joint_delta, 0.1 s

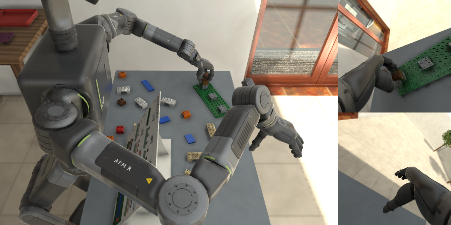R joints 83 37 -75 96 -126 81 -123, 567 -146 1047, 0 0 -100, 100 0 0, 96, tips 15 -12 123, 21 106 124, 4 106 125, -13 107 122, -28 104 102. L joints 25 71 -46 92 38 -45 57, 457 495 810, 1 0 -100, -92 -38 -1, 26, tips 16 -25 124, 24 -65 125, 6 -66 125, -10 -43 56, -22 -42 51. Torso joints 334. Base. Camera 258 -676 1688, 1 73 -69, 100 -1 0

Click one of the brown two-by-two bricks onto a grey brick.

L498497499496496503501485t503469489i498516495m499515494r500500500l500500500 B500500500
